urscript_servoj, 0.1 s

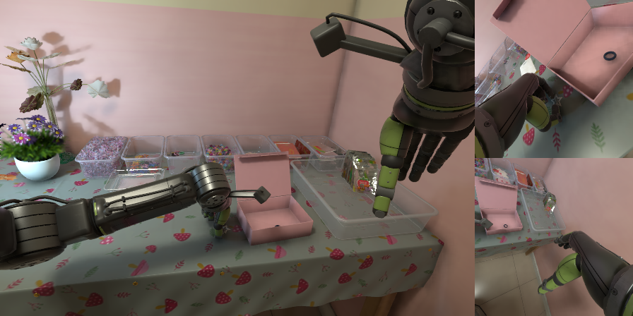R joints 90 32 -66 105 -120 99 -116, 519 -104 1031, 0 0 -100, 100 0 0, 96, tips 15 -12 123, 21 106 124, 4 106 125, -13 107 122, -28 104 102. L joints 44 24 -45 82 11 -86 65, 594 212 745, -1 0 -100, -87 -50 1, 6, tips 17 -31 106, 18 -60 107, 7 -43 73, -10 -40 65, -21 -39 58. Torso joints 346. Camera 160 -103 1197, 76 49 -42, 56 -83 5
servoj([1.5677, 0.5587, -1.1563, 1.8263, -2.0881, 1.7277, -2.0324]) # right
rq_move(0) # right
set_thumb([0.015, -0.012, 0.123]) # right
set_index([0.021, 0.106, 0.124]) # right
set_middle([0.004, 0.106, 0.125]) # right
set_ring([-0.013, 0.107, 0.122]) # right
set_little([-0.028, 0.104, 0.102]) # right
servoj([0.7642, 0.4143, -0.7848, 1.4345, 0.1999, -1.4983, 1.1264]) # left
rq_move(239) # left
set_thumb([0.017, -0.031, 0.106]) # left
set_index([0.018, -0.060, 0.107]) # left
set_middle([0.007, -0.043, 0.073]) # left
set_ring([-0.010, -0.040, 0.065]) # left
set_little([-0.021, -0.039, 0.058]) # left
set_torso([0.346])

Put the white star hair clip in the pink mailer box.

servoj([1.5676, 0.5579, -1.1565, 1.8244, -2.0883, 1.7271, -2.0335]) # right
servoj([0.7621, 0.4125, -0.7870, 1.4290, 0.2010, -1.4967, 1.1258]) # left
rq_move(255) # left
set_thumb([0.018, -0.033, 0.105]) # left
set_index([0.019, -0.056, 0.106]) # left
set_middle([0.007, -0.043, 0.070]) # left
set_ring([-0.010, -0.040, 0.062]) # left
set_little([-0.021, -0.039, 0.057]) # left
